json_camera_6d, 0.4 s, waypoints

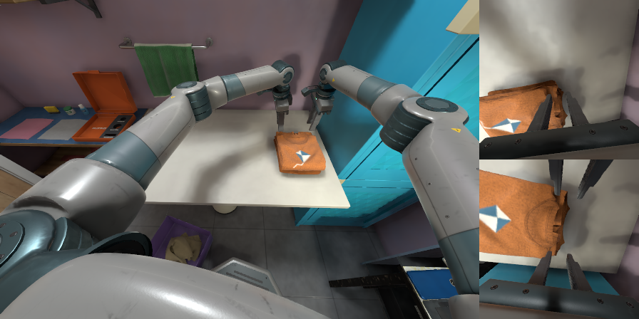R 352 -171 788, 7 55 83, 0 -84 55, 38. L 200 -171 787, 19 54 82, 1 -83 55, 35. Base. Head 18 50. Camera 602, 0 -64 -77
{"right": {"position": [0.352, -0.171, 0.788], "rotation": [-0.998, 0.037, 0.057, 0.000, -0.836, 0.549], "gripper": 0.038}, "left": {"position": [0.200, -0.171, 0.787], "rotation": [-0.981, 0.101, 0.164, 0.006, -0.834, 0.552], "gripper": 0.035}, "base": [0.000, 0.000, 0.000], "head": [0.313, 0.874]}

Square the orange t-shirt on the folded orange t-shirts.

{"right": {"position": [0.361, -0.140, 0.773], "rotation": [-0.998, 0.042, 0.055, 0.000, -0.790, 0.614], "gripper": 0.035}, "left": {"position": [0.200, -0.142, 0.774], "rotation": [-0.987, 0.094, 0.133, 0.008, -0.789, 0.614], "gripper": 0.035}, "base": [0.000, 0.000, 0.000], "head": [0.313, 0.874]}
